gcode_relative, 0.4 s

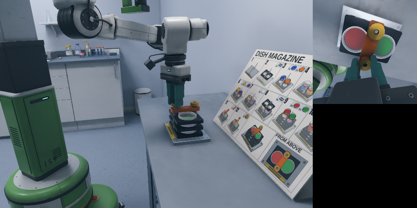R 631 84 116, 0 0 -100, 91 -41 0, 25. Base. Camera 922 -525 333, -49 81 -31, 86 50 -4

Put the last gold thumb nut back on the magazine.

G91 G1 X-0.4 Y-0.8 Z0.8 A-0.1 B-0.1 C-49.9 S15.1
